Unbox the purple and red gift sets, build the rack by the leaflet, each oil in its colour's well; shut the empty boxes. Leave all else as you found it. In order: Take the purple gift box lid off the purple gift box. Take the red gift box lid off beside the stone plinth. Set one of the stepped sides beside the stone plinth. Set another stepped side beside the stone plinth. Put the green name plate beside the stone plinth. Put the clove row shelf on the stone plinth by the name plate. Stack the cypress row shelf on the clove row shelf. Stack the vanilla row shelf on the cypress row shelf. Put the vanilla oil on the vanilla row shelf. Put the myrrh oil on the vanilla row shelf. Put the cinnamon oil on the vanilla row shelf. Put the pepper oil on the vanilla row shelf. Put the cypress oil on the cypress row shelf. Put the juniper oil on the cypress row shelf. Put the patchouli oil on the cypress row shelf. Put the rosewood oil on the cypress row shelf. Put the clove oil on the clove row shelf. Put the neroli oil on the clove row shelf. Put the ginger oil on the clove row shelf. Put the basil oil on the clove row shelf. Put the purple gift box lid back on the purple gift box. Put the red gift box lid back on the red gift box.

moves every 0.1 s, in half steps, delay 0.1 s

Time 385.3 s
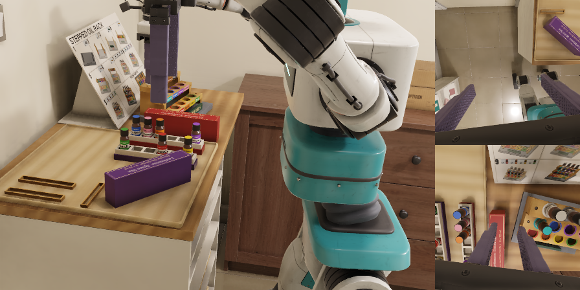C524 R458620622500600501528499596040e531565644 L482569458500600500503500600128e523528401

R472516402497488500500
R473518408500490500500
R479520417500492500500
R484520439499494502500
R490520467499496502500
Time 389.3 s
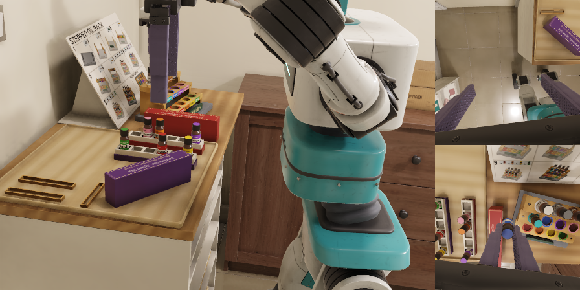C524 R461609630500600499528500596020e532562644 L482569458500600500503500600128e523528401

R529502599500508500500
R524526583501506498500
R517544559503506500500
R510552536
R505552517
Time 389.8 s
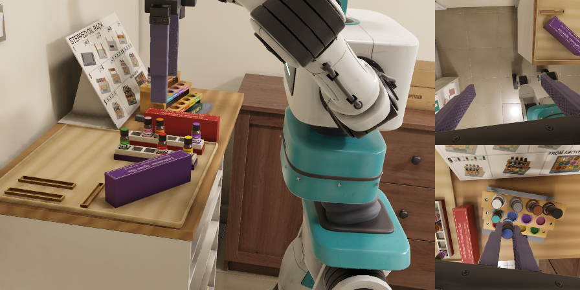C524 R467612653500600500535500594020e540564647 L482569458500600500503500600128e523528401

R502546504
R500536500
R500520500
hold
hold
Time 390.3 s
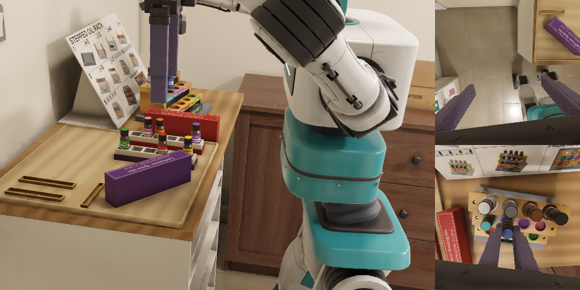C524 R468623656500600500536500593020e542567648 L482569458500600500503500600128e523528401

hold
R501502498
R500506497
R498510499
R500510500500502500500
R500510500
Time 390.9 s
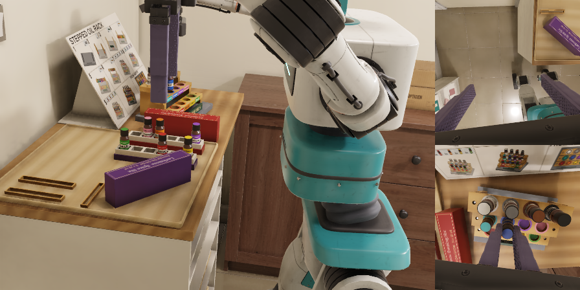C524 R468625655500600500536499593020e542567648 L482569458500600500503500600128e523528401

R500510500
R500512500
R500512500
R500510500
R500510500
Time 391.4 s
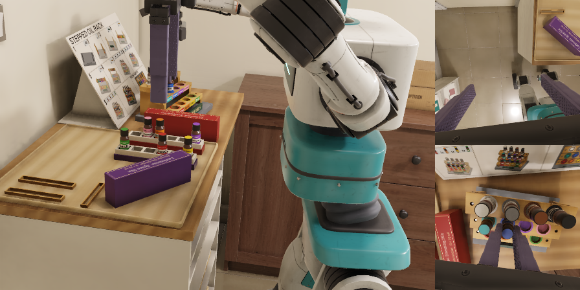C524 R468628655500600500536499593020e543568649 L482569458500600500503500600128e523528401

R500508500
hold
hold
R500502500498500499514
R500500500498500499509
hold
